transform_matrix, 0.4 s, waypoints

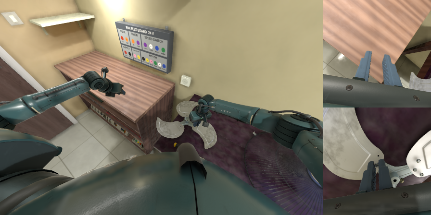R 521 -124 799, 0 1 -100, -40 92 1, 8. L 549 355 959, 58 -6 -81, 3 -99 10, 23. Base. Head 11 49. Camera 106 16 1395, 65 13 -75, 20 -98 0
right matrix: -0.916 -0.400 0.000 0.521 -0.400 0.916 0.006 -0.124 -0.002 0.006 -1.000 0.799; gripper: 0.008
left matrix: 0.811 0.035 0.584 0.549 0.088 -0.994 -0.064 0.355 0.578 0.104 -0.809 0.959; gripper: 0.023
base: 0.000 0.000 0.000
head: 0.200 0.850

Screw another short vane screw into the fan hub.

right matrix: -0.894 -0.448 -0.001 0.521 -0.448 0.894 0.006 -0.125 -0.002 0.006 -1.000 0.784; gripper: 0.006
left matrix: 0.792 -0.002 0.610 0.552 0.003 -1.000 -0.008 0.362 0.610 0.008 -0.792 0.959
base: 0.000 0.000 0.001
head: 0.201 0.847
